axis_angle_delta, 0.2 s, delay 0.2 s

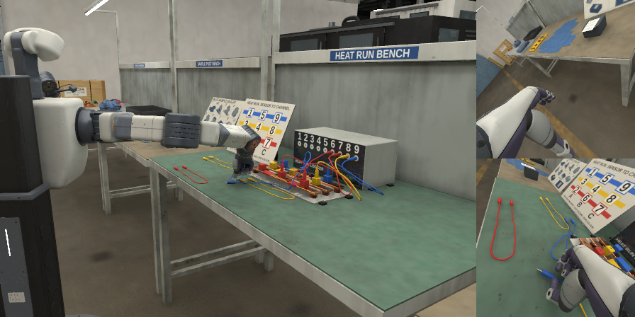R 221 -643 837, 5 24 -97, 98 -19 0, 6, tips 18 32 106, 18 62 108, 6 43 74, -10 40 66, -21 39 59. L 582 128 1003, 0 0 -100, -100 0 0, 96, tips 15 12 123, 21 -106 124, 4 -106 125, -13 -107 122, -28 -104 102. Base. Camera -1149 -610 1252, 97 -3 -23, -3 -100 0

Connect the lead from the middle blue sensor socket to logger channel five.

right position: 0.5 0.4 -2.3; rotation: -0.57 -0.41 -0.71 0.1; gripper: 0.6; thumb: 0.0 0.0 0.0; index: 0.0 0.0 0.0; middle: 0.0 0.0 0.0; ring: 0.0 0.0 -0.1; little: -0.1 0.1 -0.1
left position: 0.0 0.0 0.0
base: 0.0 0.0 0.0
